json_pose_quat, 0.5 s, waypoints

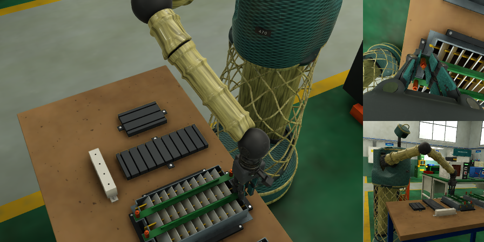R 724 159 82, 0 0 -100, 82 -58 0, 22. Base. Camera 1397 290 1166, -58 -30 -76, -46 89 0
{"arm": {"position": [0.724, 0.159, 0.082], "rotation": [0.000, 0.888, 0.460, 0.000], "gripper": 0.022}, "base": [0.000, 0.000, 0.000]}

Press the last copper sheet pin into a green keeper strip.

{"arm": {"position": [0.707, 0.173, 0.166], "gripper": 0.050}}
